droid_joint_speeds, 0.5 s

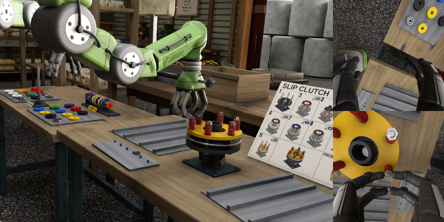R joints 8 -6 57 58 125 141 -50, 514 -261 977, 0 -1 -100, -97 23 0, 13, tips 18 -15 131, 18 14 131, -18 10 129, -18 -9 129. L joints 22 37 40 24 136 125 -61, 622 416 1036, 1 0 -100, 100 9 1, 126, tips 19 74 147, 18 -74 147, -18 -74 146, -18 74 147. Torso joints 819. Base. Camera -482 -799 1250, 83 52 -22, 54 -84 6

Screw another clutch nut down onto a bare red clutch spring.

[0.04, 0.27, -0.43, 0.25, -0.15, 0.18, 1.87, 0.92, 0.000, -0.003, 0.001, 0.000, 0.005, 0.002, 0.000, 0.005, 0.002, 0.000, -0.002, 0.001, 0.00, 0.00, 0.01, 0.00, 0.00, 0.00, 0.00, 0.00, 0.000, 0.000, 0.000, 0.000, 0.000, 0.000, 0.000, 0.000, 0.000, 0.000, 0.000, 0.000, 0.000, 0.000, 0.000, 0.000]
